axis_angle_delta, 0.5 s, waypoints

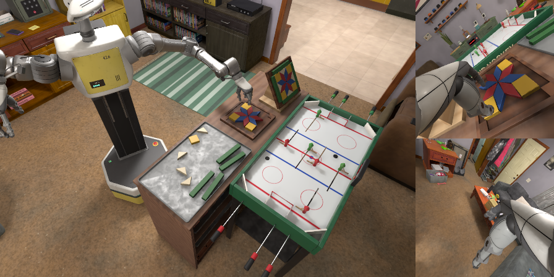R 376 -367 437, -1 0 -100, 91 -42 0, 104, tips 9 -10 133, 25 112 135, 7 113 135, -11 113 131. L 375 718 89, 13 5 -99, -93 -33 -14, 34, tips 13 -16 135, 16 -86 136, 7 -47 80, -11 -43 71. Base. Camera 1293 -21 1129, -56 30 -77, 46 89 0

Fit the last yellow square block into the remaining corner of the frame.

right position: 0.0 0.0 0.0; rotation: 1.00 0.00 0.01 0.1
left position: 3.4 -10.7 4.9; rotation: -0.27 0.77 -0.58 13.1; gripper: 3.5; thumb: 0.0 0.0 0.0; index: 0.0 0.0 0.0; middle: 0.0 0.0 0.1; ring: 0.0 0.0 0.0
base: 0.0 0.0 0.0
